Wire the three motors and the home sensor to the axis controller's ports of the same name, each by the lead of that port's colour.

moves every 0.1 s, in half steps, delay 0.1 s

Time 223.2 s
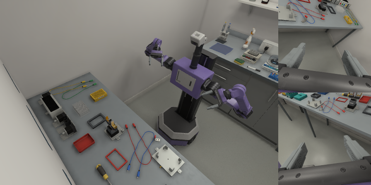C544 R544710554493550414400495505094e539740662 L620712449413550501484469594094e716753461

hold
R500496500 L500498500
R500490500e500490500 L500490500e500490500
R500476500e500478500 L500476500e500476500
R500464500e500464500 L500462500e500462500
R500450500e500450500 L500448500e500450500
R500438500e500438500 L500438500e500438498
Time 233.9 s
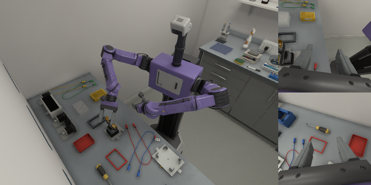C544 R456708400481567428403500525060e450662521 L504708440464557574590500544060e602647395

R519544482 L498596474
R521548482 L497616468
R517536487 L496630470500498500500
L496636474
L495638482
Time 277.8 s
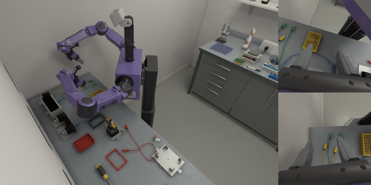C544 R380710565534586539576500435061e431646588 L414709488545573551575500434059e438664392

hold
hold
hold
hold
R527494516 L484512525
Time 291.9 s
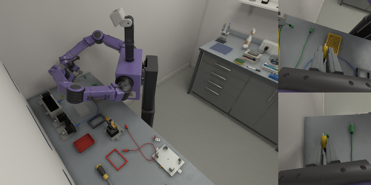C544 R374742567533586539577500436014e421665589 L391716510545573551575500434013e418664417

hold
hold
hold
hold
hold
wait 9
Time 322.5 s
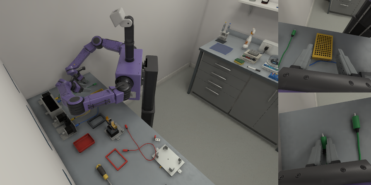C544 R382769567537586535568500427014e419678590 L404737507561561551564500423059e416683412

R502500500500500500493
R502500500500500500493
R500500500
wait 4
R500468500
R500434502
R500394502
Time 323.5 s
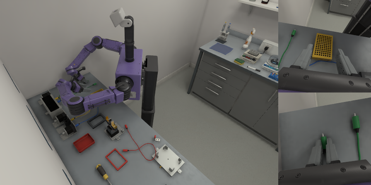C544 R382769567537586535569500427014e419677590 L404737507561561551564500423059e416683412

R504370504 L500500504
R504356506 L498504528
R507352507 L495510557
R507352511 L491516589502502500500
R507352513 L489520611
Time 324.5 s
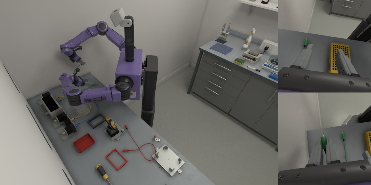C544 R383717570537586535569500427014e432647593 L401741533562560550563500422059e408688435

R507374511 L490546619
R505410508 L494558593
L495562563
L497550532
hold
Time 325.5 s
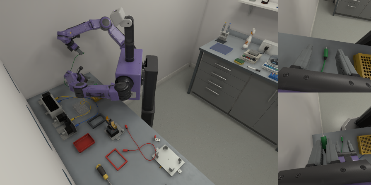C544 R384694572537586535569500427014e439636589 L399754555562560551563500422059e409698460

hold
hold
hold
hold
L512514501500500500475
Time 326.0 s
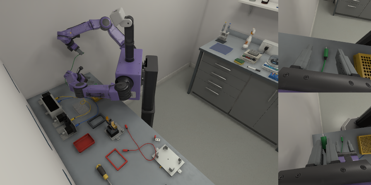C544 R384694572537586535569500427014e439636589 L399754555562560551563500423059e409698460

L522528502500498500500
L530544504
L531550506
L527554506500498500500
L521550506
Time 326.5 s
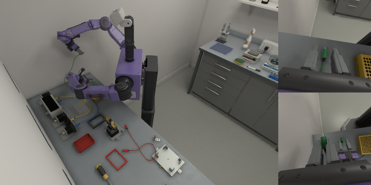C544 R384694572537586535569500427014e439636589 L403759556562560551564500423034e410700459

L515546507
L508536505
L504526504
hold
hold
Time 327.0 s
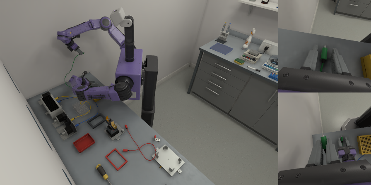C544 R384694572537586535569500427014e439636589 L406768557561560552564500423034e411705460

hold
L502500500500500500466
hold
hold
hold
hold
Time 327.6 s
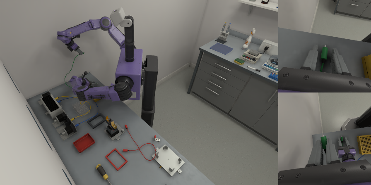C544 R384694572537586535569500427014e439636589 L406768557561560552564500423023e411706460

hold
hold
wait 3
R492498495488480501500 L500466500e493476491
R481496488476460502500 L500432498498498500500e485454483
R474494482466442505500 L495394492490492501500
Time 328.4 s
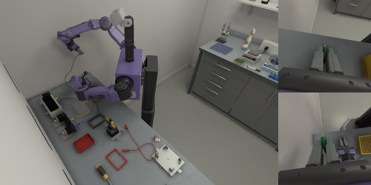C544 R384694572536587534571498430014e439636589 L406766557561560552564500424013e411705460

R470492480464434507500 L491376483478482502500
R470492480464430507500 L481374463460466503500
R470492478467428509500 L469384438446450504500
R470492478471426508500 L454408409438438507500
R468492479473426510500 L445434386436430507500e516362424
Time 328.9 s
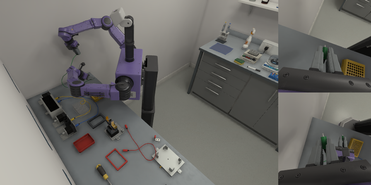C544 R378693568519595525595489469014e440638595 L402744551550572548578487438013e408687451

R468492479475426512500 L437448373439424509500
R468492477477424514500 L433452367443420513500
R468492479479424516500 L433446367447416514500
R470490478483424517500 L433442369451414518500
R470490478486424519500 L433436371455412520500
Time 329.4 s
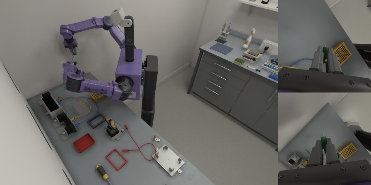C544 R372692564501599515598496520014e442640601 L391734527522591536597479492013e413662436

R470490478488424521500 L433432371462410523500e573394458
R468490479490424523500 L433430371466408527500
R468490479494426525500 L433428371472408530500
R468488479496426526500 L433426371477408532500
R470488478498426526500 L433424371483408536500
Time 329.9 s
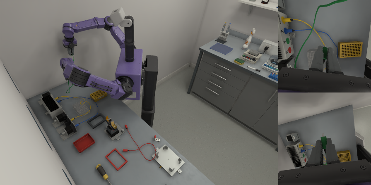C544 R366690560482598503575511565014e443642606 L378721503491598517586499551013e426642427

R470488478500426528500 L433424369487408539500
R470488478504426530500 L435422369493408543500e581440485
R468488479507428532500 L435420369498410548500
R468486479509428533500 L435420371502412550500
R470486478511430535500 L435418371506416554500
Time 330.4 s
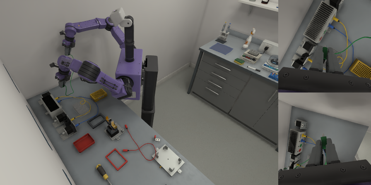C544 R360688556465593492532520593014e445646611 L366706478460592497539520590013e441630423

R470486478513430537500 L435418371511418557500
R470486478515432539500 L435416371515422561500
R470486478517434541500 L437416371519426563500
R470486480520436543500 L440420379521434562500
R472486480522440542500 L449428390521444556500e532488499
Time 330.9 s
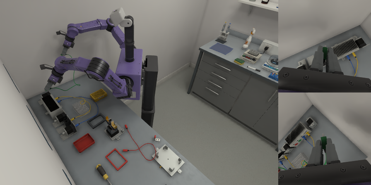C544 R354685551449584480483513598014e445649616 L354690454436573477481514597013e453624421

R479490486517456531500 L463448421513462541500
hold
L490486481
hold
hold
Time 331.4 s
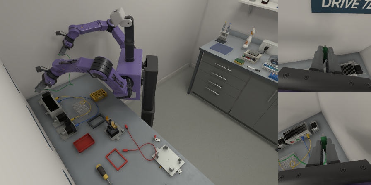C544 R351684549441577474460500591014e446652618 L348682442427560468460500592013e458623420

hold
B499500501
B494500510
B484500527
R504498498 L504498498 B473499547
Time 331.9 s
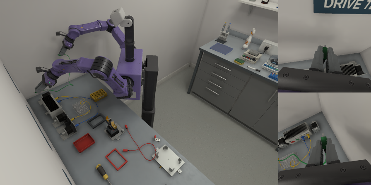C544 R351684548442577473458500591014e446652618 L350683440427560467458500591013e459622420

R509494493 L511496493 B464498563
R511492489 L513494491 B460497571
L509496493 B460497569
B465498560
B474498545
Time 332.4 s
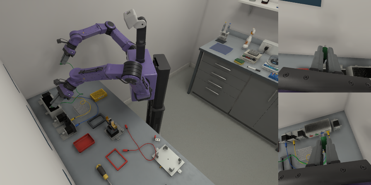C544 R366683514448577462440499580014e442652605 L387682409435560452440499580013e494623414

R493504509 L491502507 B485499527
L490502505
R492504503 L488504503
R494504502 L492502503
hold
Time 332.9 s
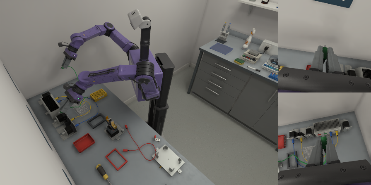C544 R370684505451577458435500576014e441652599 L398682402439560448435500576013e510623413

hold
hold
hold
hold
hold
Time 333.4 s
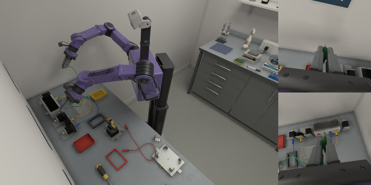C544 R370684506451577459435500576014e442652599 L398682402439560448435500576013e509622413

hold
hold
hold
hold
hold
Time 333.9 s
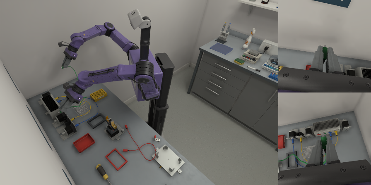C544 R370684506451577459435500576014e442652599 L398682402439560448435500576013e509622413

hold
hold
hold
hold
R486518479 L506508528
R471542460 L513516559
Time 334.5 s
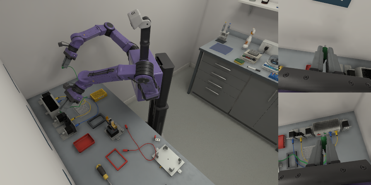C544 R370684506451577459435500576014e442652599 L398682402439560448435500576013e509622413

R459574443 L522526595e485496517
R455600441 L525532614e472504504
R462622449500498500500 L528542624500498498500e457516491
R471634460 L528550624e443522493
R482644473 L528566618e435518509
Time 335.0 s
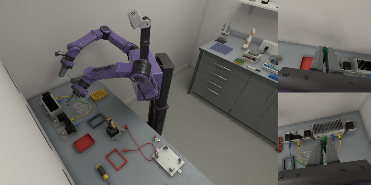C544 R363700496451577459435500576014e435656591 L402688421439560447435500576013e506622415

R489648485 L525582608
R495648490 L522600593
R497650492500498498500 L516616575502500500500
R495648490 L512628553
R491648489 L509636537
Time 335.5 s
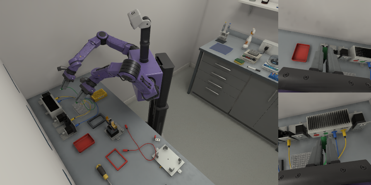C544 R361728493452577458434500575014e430666587 L406705440440560447434500575013e492625420

R485644483 L506640524
R482638481 L505640518e411554545
R478620480 L505628516500498500500
R478596480 L505612514
R483562485 L505576512
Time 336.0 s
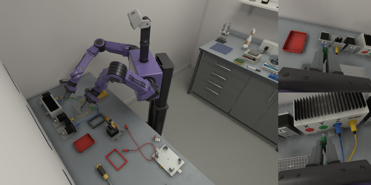C544 R358754490453578458434500575014e425679580 L407731444440560447434500575013e475634428

L504542506
L502516502
R502502500
hold
hold
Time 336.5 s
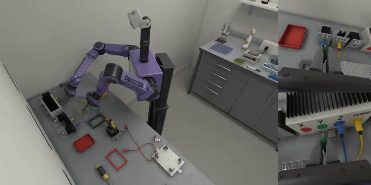C544 R356760489453577458434500575014e424684576 L408739445440560447433500575013e469639432

R492502495505500494500
R485502489513500487500
R483502483516500481500
R482502481518500478500
R482500481
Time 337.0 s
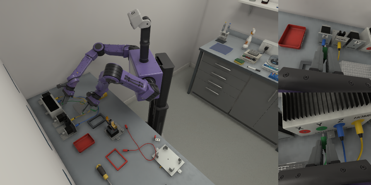C544 R354761487458583463434500575014e424684571 L408739446440560447434500575013e469639432

R482500481
R483500483
R483500483
R480498482500500500500
R478498480
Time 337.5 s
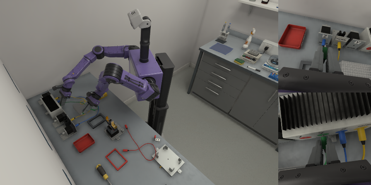C544 R351761484463587467434500575014e423686563 L408739446440560447434500575013e469639432

hold
R483500487
R485500489
R485500487
hold
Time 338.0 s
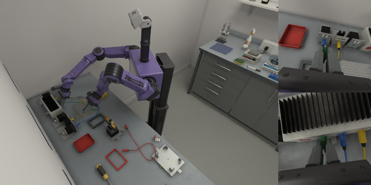C544 R350761484464588468434501575014e424687559 L408738446440560447434500575013e469639432

L496504494
R487500487
R489500491
R494500495
R498500498
R502500502 L496502498
R502500502
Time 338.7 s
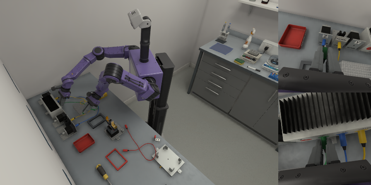C544 R350761483463587468434500575014e424687560 L408739445440560447433500575013e469639432

hold
R502500502
L502500502
R502500502
hold
R502500502500500500522
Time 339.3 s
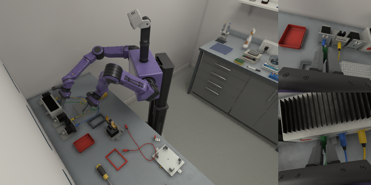C544 R350761484462586467434500575014e423686562 L408739445440560447433500575013e469639432

hold
hold
hold
R500500498 L500500498
hold
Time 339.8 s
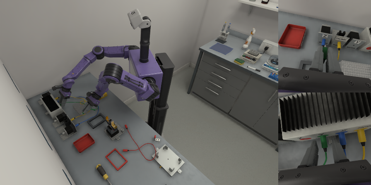C544 R350761484462586467434500575036e423686562 L408739446440560447434500575013e469639432

R502496498 L496500500
R506480503 L479508514
R511458511 L456516532
R516430519 L432526550
R518410527 L413534563502502500500
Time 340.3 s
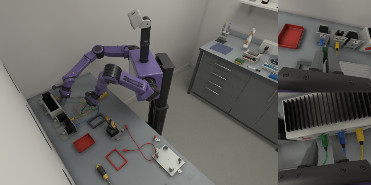C544 R351757484462586467434500575036e423684563 L404740448441560447433500575013e468641433

R515394541 L401538570
R510388553 L400542572
R506390570 L399546566
R503398584 L404552558500502500500
R501410590 L419554539
